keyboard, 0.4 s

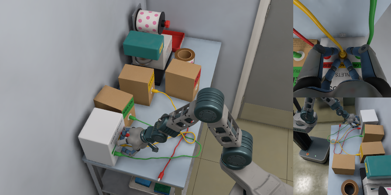R -176 1219 787, -69 68 26, -70 -52 -49, 29, tips 0 -29 156, 30 0 158, 0 19 153, -20 0 154. Camera 2089, -4 75 66, 100 5 0

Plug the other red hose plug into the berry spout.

> d36 r25 s13 q1 z9 thumb 0 5 0 index -3 0 0 middle 0 2 1 ring -1 0 0
